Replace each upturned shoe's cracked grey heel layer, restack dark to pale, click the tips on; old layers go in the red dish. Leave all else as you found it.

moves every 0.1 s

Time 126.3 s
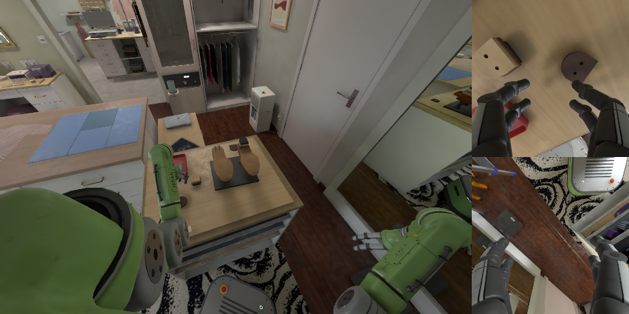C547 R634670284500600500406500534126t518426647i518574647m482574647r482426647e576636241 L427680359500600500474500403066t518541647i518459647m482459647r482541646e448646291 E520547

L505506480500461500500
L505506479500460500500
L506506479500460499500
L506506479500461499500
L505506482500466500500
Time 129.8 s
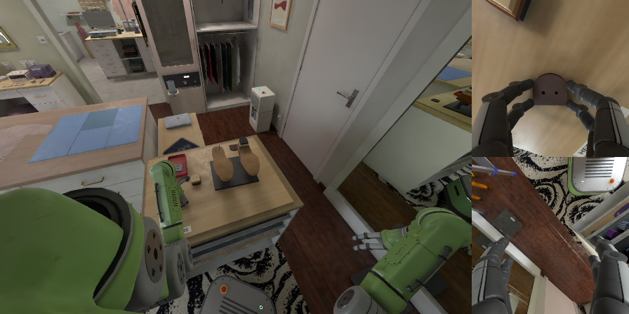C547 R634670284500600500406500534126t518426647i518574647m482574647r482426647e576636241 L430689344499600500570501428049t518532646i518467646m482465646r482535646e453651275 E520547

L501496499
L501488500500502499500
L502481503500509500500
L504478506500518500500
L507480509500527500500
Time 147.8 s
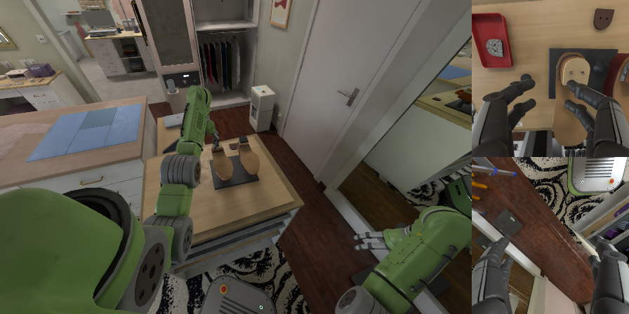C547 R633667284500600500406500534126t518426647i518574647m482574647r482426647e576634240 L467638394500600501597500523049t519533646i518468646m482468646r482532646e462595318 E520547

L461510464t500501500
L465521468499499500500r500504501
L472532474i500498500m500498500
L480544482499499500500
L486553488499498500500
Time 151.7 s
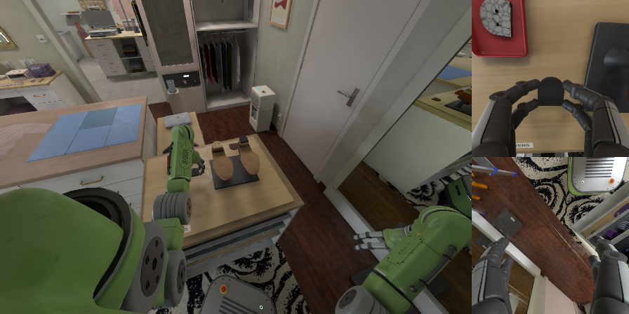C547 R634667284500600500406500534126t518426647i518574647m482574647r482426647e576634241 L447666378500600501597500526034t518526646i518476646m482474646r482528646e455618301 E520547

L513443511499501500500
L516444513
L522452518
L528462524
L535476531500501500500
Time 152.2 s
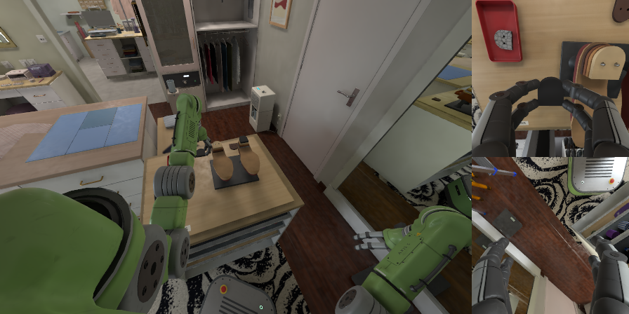C547 R634667284500600500406500534126t518426647i518574647m482574647r482426647e576634241 L460640389500600500597500525034t518526646i518476646m482474646r482528646e459600312 E520547

L540488535
L537496532
L530499526
L521501517
L513501510
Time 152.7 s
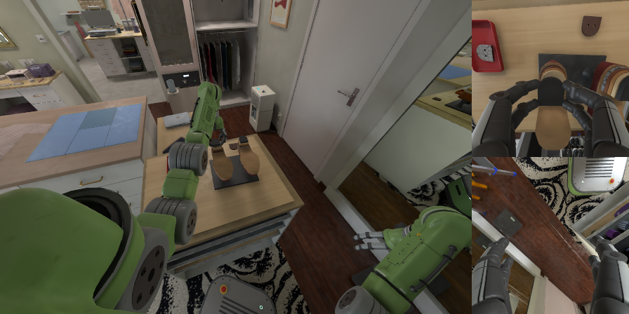C547 R633667284500600500406500534126t518426647i518574647m482574647r482426647e576634240 L475638402499600499597501524034t518526646i518476646m482474646r482528646e467591327 E520547

L505501504
hold
hold
hold
hold
L498503499t500482494i500525491m500526491r500471490
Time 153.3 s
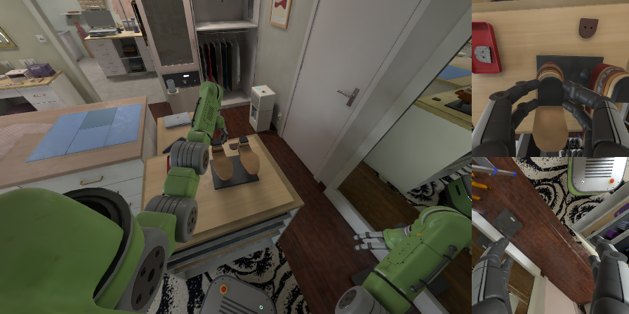C547 R634667284500600500406500534126t518426647i518574647m482574647r482426647e576634241 L477638404500600500597500524034t518526646i518476646m482474646r482528646e468591328 E520547

L497505499t500473488i500537482m500538482r500459481
L498506498t500473488i500538481m500539482
L499506498t500473488
L499508499t500480492i500531487m500532487r500467487
L499513499m500533487r500466486
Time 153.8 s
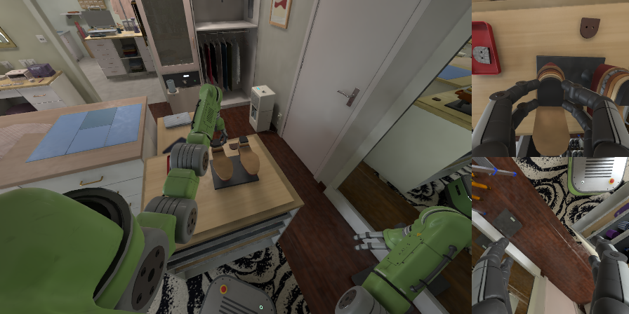C547 R633667284500600500406500534126t518426647i518574647m482574647r482426647e576634241 L476640404500600500597500524031t519524645i518476646m482474646r482527646e467593328 E520547

L499517498t500477491i500535484m500536484r500463484
L499521498499501500500t499475489i500538481m500540481r500459481
L499526499r500460481
L499529499
L499526499m500539482
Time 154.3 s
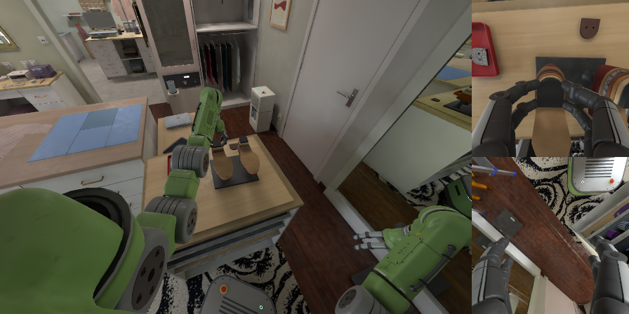C547 R634667285500600500406500534126t518426647i518574647m482574647r482426647e576634243 L476643406500600502597499523031t519523645i518477645m482474645r482526645e467595330 E520547

hold
L499519499
L499513499
L499506499
L499501498499500500500
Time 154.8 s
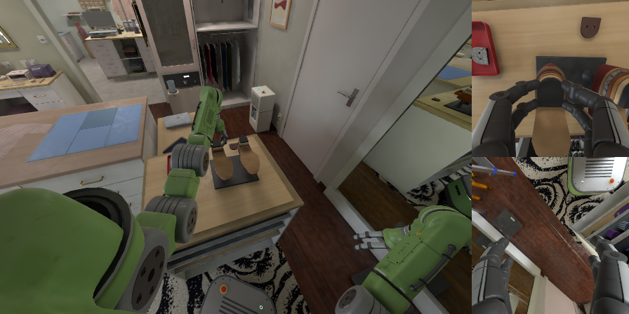C547 R634667285500600500406500534126t518426647i518574647m482574647r482426647e576634242 L477642405500600500597500523031t519524645i518477645m482474645r482527645e467594329 E520547

L499500498
hold
L499500498
Lt500478491i500535484m500536484r500463484
Lt500485496i500523492m500525492r500475492
L499501499t500495499i500508498m500509498r500491498
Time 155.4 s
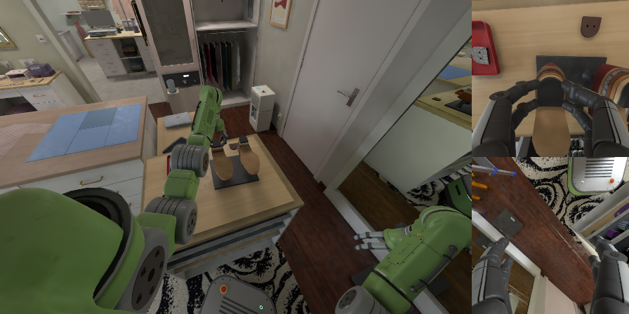C547 R634667284500600500406500534126t518426647i518574647m482574647r482426647e576634240 L476642404500600500597500523031t519524645i518477646m482474646r482527646e467594327 E520547

L499502499t499500500i500500499m500499500r500499500
Lt500501500i500499500r500501500
Lt500501499i500499500m500499500r500501500
Lt500501499i500499500m500498500r500501500
Lt500505500i500494500m500495500r500504500
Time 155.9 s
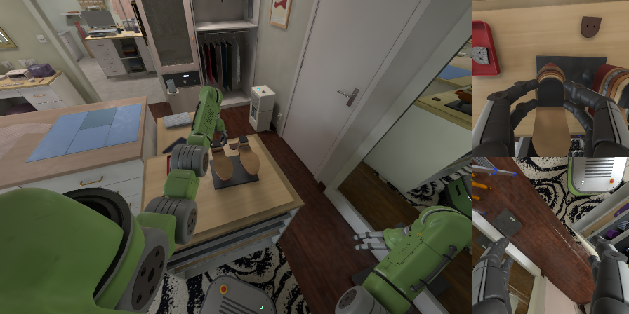C547 R633667284500600500406500534126t518426647i518574647m482574647r482426647e576634241 L476642404500600500597500523037t519527645i518474646m482471646r482530646e467594328 E520547

Lt500507501i500491500m500494500r500505500
Li500493500m500496500
Lr500502500
Li500499501
R500501499 L500500499m500500501
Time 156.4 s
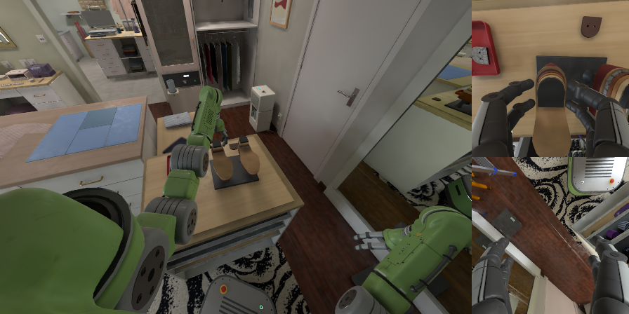C547 R634667284500600500406500534126t518426647i518574647m482574647r482426647e576634241 L476642404500600500597500523052t519534646i518466646m482466646r482534646e467594328 E520547

R500497499 L500496499
R499491499 L500490498
R499483500 L502481498
R500476500 L506475497
R500474500 L513470496
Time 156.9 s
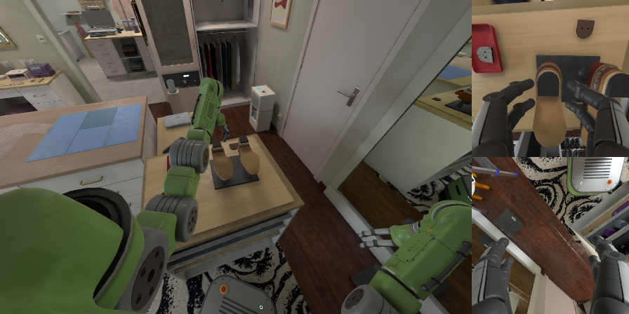C547 R634658284500600500406500534126t518426647i518574647m482574647r482426647e576626241 L478633403500600500597500523051t519534646i518466647m482466647r482534646e468589328 E520547

R500476500 L518470495
R500483500 L519472495
R500489500 L517477495
L511485496
L506491498e504492504
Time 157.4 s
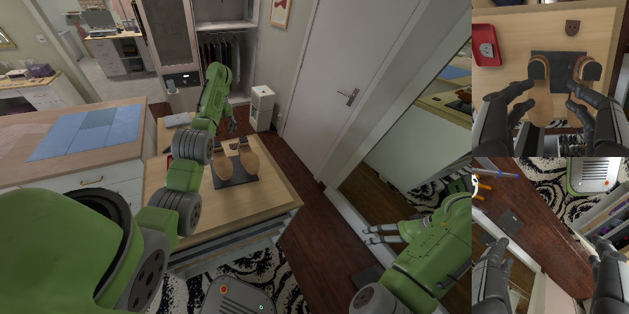C547 R633651284500600500406500534126t518426647i518574647m482574647r482426647e576617241 L487620402500600500597500523051t519534646i518466647m482466647r482534646e472579328 E520547

R499501499 L502496498
L500499498
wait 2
L499501499
hold
B507499499
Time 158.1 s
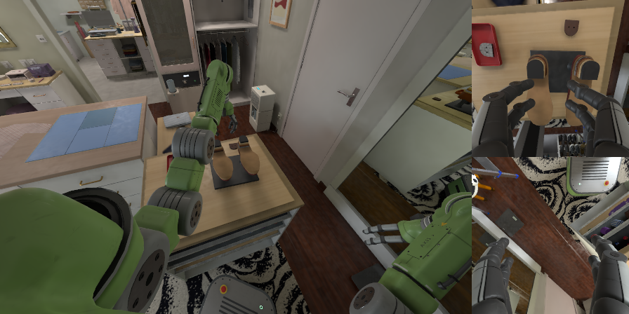C547 R634650284500600500406500534126t518426647i518574647m482574647r482426647e576617241 L487619402500600500597500523051t519534646i518466647m482466647r482534646e473579328 E520547

B519496498
B529494497
B532493497
B527495497
B516497498
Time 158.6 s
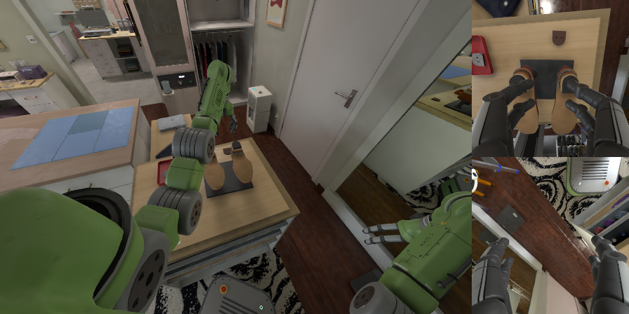C547 R633651284500600499406500534126t518426647i518574647m482574647r482426647e575617240 L487620402500600500597500523051t519534646i518466647m482466647r482534646e472579327 E520547

hold
hold
hold
hold
hold
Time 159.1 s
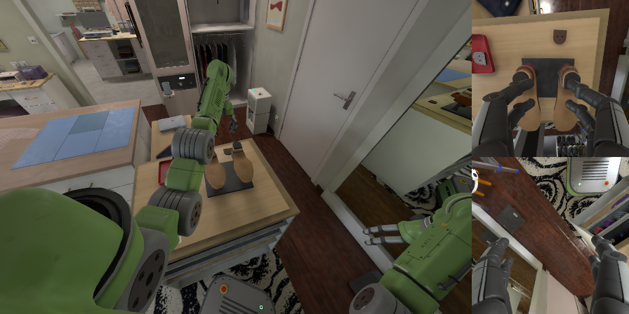C547 R634650285500600501406500535126t518426647i518574647m482574647r482426647e577617243 L488618402500600501597499523051t519534646i518466647m482466647r482534646e474579330 E520547

hold
hold
hold
hold
hold
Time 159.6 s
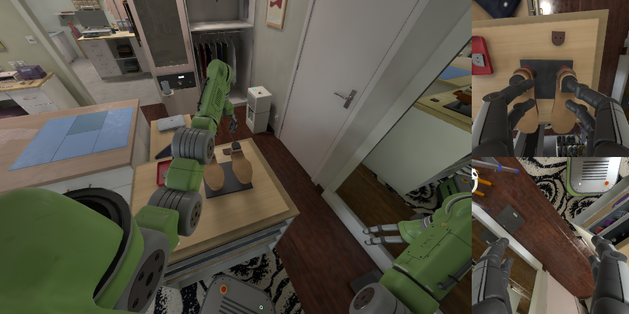C547 R633650284500600500406500534126t518426647i518574647m482574647r482426647e575617240 L487619401500600500597500523051t519534646i518466647m482466647r482534646e472579327 E520547

R499503499 L499503497
R500511501e502506503 L500512500e501506503
R501520502e501514502 L501521501e501514502
R500526501e501520501 L500525501e500519502
R499525499e501520501 L500523499e500519501
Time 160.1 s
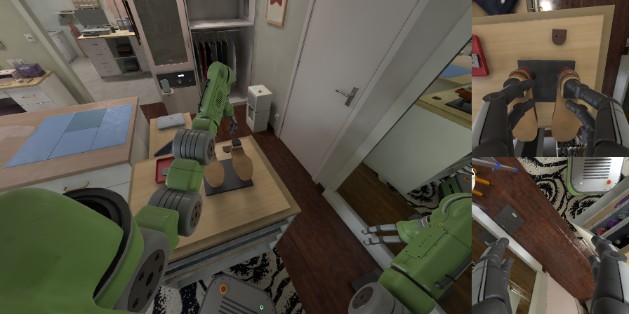C547 R633652284500600500406500534126t518426647i518574647m482574647r482426647e576617241 L487621402500600500597500523051t519534646i518466647m482466647r482534646e473579328 E520547

R499523498e501519501 L499522497e500518501
R499518498e502514502 L499517497e501514502
R499510499e501508501 L499510498e501508503
Le501499502
Re501497501 Le501496502
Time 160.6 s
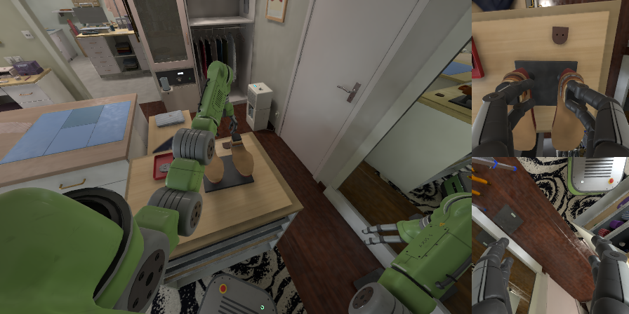C547 R634651285500600500406500534126t518426647i518574647m482574647r482426647e576618241 L488620402500600500597500523051t519534646i518466647m482466647r482534646e473580328 E520547

hold
hold
L500501498i500499500m500499500
L506502498
L515503497
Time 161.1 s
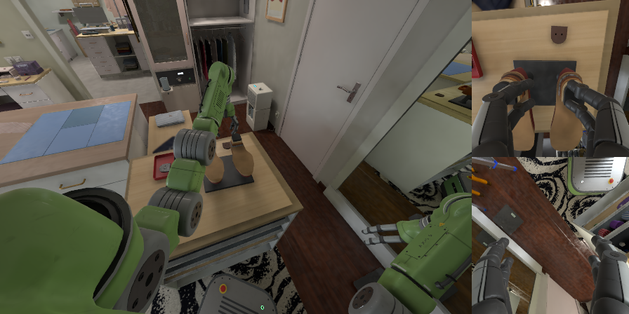C547 R634651285500600500406500534126t518426647i518574647m482574647r482426647e576618241 L490621401500600500597500523052t519534646i518466647m482466647r482534646e474580328 E520547

L525505495500499500500
L530507494
L526505495500499500500
L518504496
L508502498
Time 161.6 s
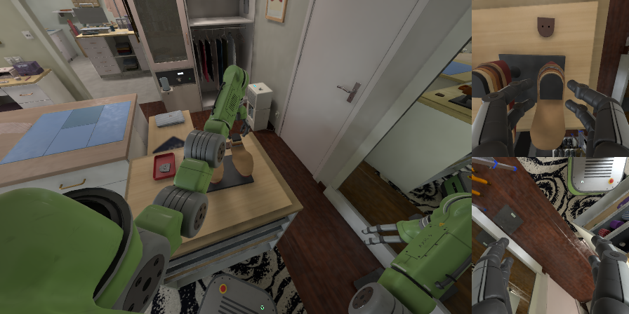C547 R633651285500600500406500534126t518426647i518574647m482574647r482426647e576618241 L502623400499600500597501525052t519534646i518466647m482466647r482534646e480582328 E520547

R499501499
hold
hold
hold
hold
L499506498
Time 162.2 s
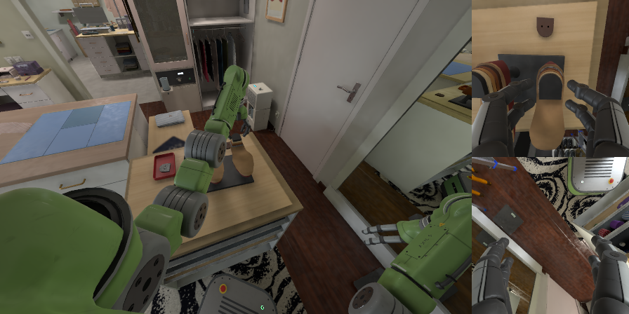C547 R634651285500600500406500534126t518426647i518574647m482574647r482426647e576618241 L502623400500600500597500525052t519534646i518466647m482466647r482534646e481582328 E520547

L499511497t500498501i500503500m500503500r500498501
L499513497t500496501i500505500m500505500r500495501
L499511498i500505500m500505500
L499506498t500495500i500505500m500506500r500495500
Lt500494500i500506500m500506500r500494500
